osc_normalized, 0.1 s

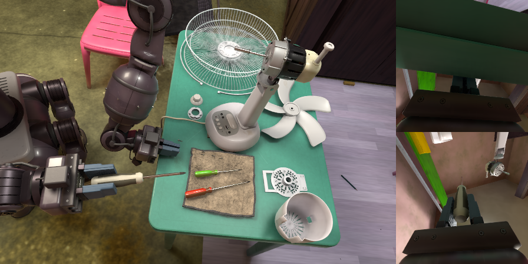R 588 333 980, 30 95 0, -95 30 -1, 25. L 479 517 759, 50 83 -24, -86 51 0, 4. Camera 788 368 1447, -42 30 -86, 43 90 10

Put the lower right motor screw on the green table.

[0.000, 0.000, 0.000, 0.000, 0.000, 0.000, 1.00, 0.000, 0.001, -0.003, 0.000, 0.000, 0.000, 1.00]
